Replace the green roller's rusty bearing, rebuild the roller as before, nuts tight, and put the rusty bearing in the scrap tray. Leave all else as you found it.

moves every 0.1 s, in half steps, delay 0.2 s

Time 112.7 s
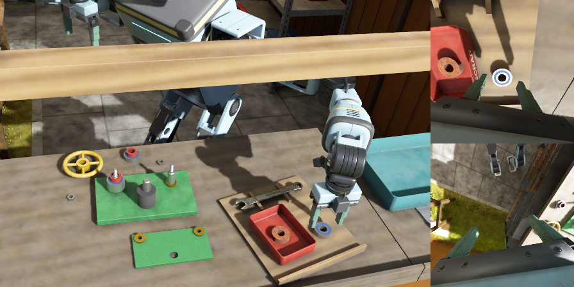C539 R416685586501600500578499437110e359667625 L593737462500600500598500521064e601680538

hold
hold
hold
L500500500500500500460
L500500500500500500460
L500500500500500500460
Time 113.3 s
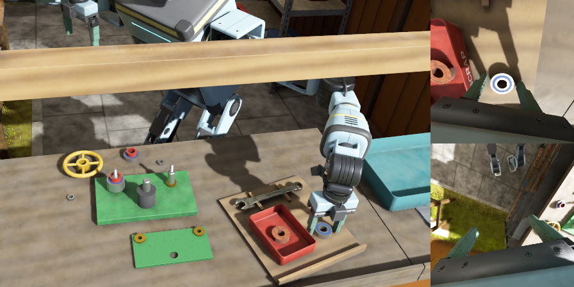C539 R416685586501600500578499437110e360667625 L593743462500600500598500521064e600680538

L500500500500500500460
L500500500500500500490
L500500500500500500490
L500500500500500500490
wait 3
L490468503
L474440508498502499500
L439438520498504499500
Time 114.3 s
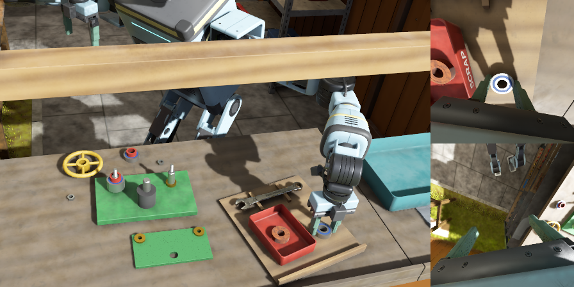C539 R416685586501600500578499437110e359667625 L593743462500600500598500521046e600680538

L407452529500504500500
L387464534502506501500e500504497
L374470538502508501500
L372474538502508501500
L373476539502508501500
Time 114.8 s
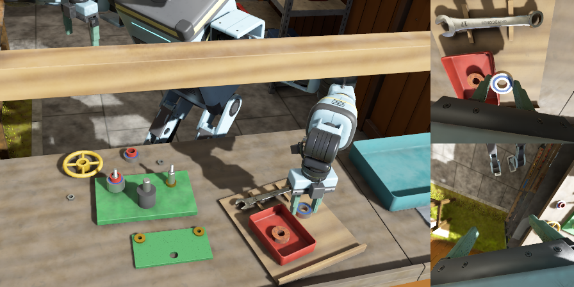C539 R416685586501600500578499437110e360667625 L575730468501600500598499517046e602680540

L373474539502506501500
L373474539502506501500
L375474540502508501500
L373474539500508500500
L373474539500508500500
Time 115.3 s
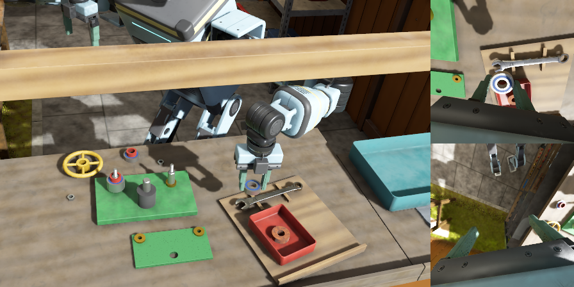C539 R416685586501600500578499437110e360667625 L541723479501600500599499511046e596679531

L376474539502508501500e429494434
L377474537500506503500e424486438
L385478536499506502500
L410496529500506500500
L437516519
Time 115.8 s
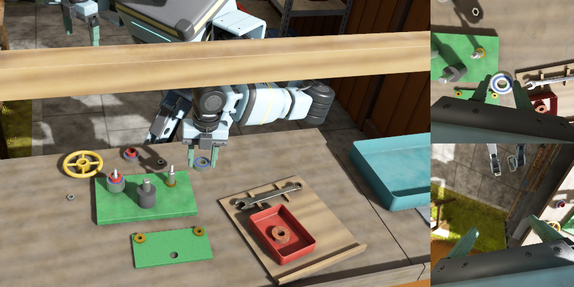C539 R416685586501600500578499437110e360667625 L507716490500600500600500504046e578678515

L463540510502502501500
L478556506
L490556503
L497544500
L500522500
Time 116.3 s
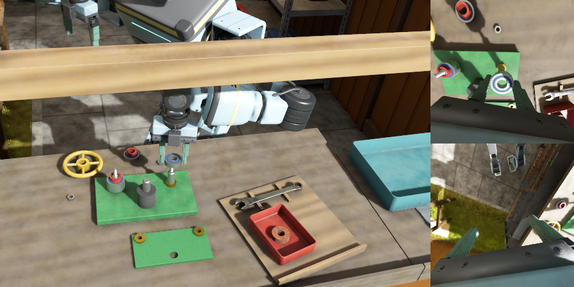C539 R416685586501600500578499437110e360667625 L492722495501600500600499501046e566679508

L502508501
hold
hold
hold
hold
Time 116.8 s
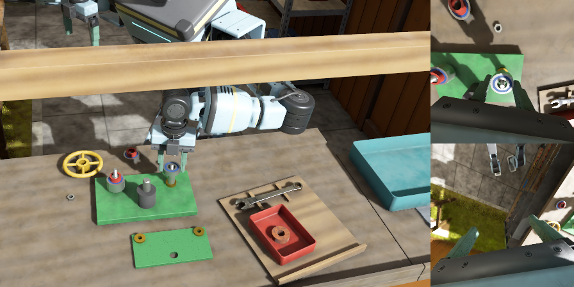C539 R416685586501600500578499437110e359667625 L491728495500600500600500501046e567681508

L500502500
L500506500
L502510501
L502510501
L500510500
L500510500
L500510500
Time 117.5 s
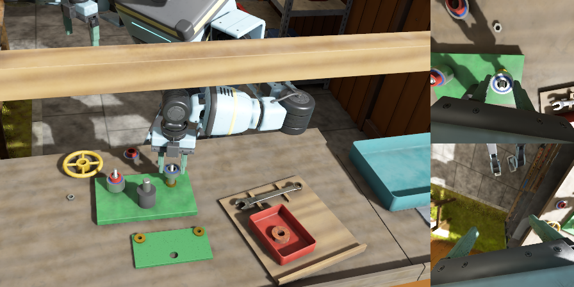C539 R416685586501600500578499437110e359667625 L491730495500600500600500501046e567682508

L500510500
L500510500
L500510500
L500508500
L500508500
